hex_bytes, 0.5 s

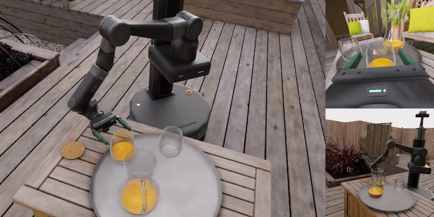R -126 804 748, 71 0 -71, -71 0 -71, 110. Camera 1362, 5 65 76, 100 -8 0

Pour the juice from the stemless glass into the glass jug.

7A27F59F5800800800000
